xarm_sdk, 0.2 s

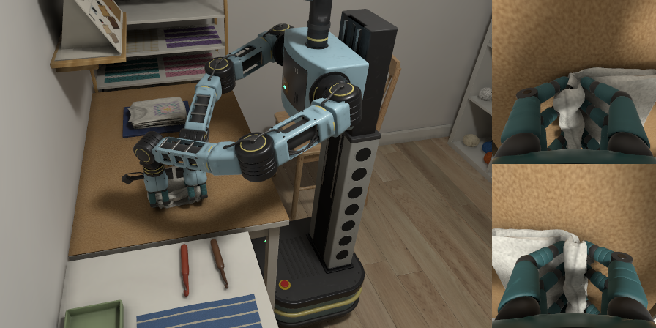R 458 107 797, 1 -17 -99, -4 98 -17, 14, tips 19 -16 129, 19 15 129, -19 13 129, -19 -14 129. L 568 108 797, -1 -16 -99, -2 -99 16, 14, tips 18 16 130, 19 -14 129, -19 -14 129, -19 13 129. Base. Camera 559 1079 1640, -21 -77 -60, -97 26 0
right.set_servo_cartesian([457.9, 107.0, 796.8, -170.3, 0.0, -178.0])
right.set_gripper_position(110)
right.move_thumb(18.6, -15.9, 129.1)
right.move_index(18.6, 14.7, 129.1)
right.move_middle(-18.6, 13.2, 128.6)
right.move_ring(-18.6, -14.1, 129.1)
left.set_servo_cartesian([568.0, 108.0, 797.4, 170.7, 0.2, -1.1])
left.set_gripper_position(105)
left.move_thumb(18.5, 16.4, 129.5)
left.move_index(18.6, -13.7, 129.1)
left.move_middle(-18.6, -14.2, 129.1)
left.move_ring(-18.6, 13.4, 129.1)
base.move(0.0, 0.0, 0.0)

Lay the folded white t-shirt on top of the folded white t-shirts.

right.set_servo_cartesian([457.5, 101.8, 796.1, -169.4, -0.1, -177.8])
right.set_gripper_position(0)
right.move_thumb(18.6, 6.1, 119.1)
right.move_index(18.6, -17.3, 110.1)
right.move_middle(-18.6, -17.8, 110.6)
right.move_ring(-18.6, 17.9, 110.1)
left.set_servo_cartesian([568.6, 102.2, 796.6, 169.1, 0.2, -1.1])
left.set_gripper_position(0)
left.move_thumb(18.5, -5.6, 118.5)
left.move_index(18.6, 18.3, 110.1)
left.move_middle(-18.6, 17.8, 110.1)
left.move_ring(-18.6, -19.6, 109.1)
base.move(0.0, -0.1, 0.0)
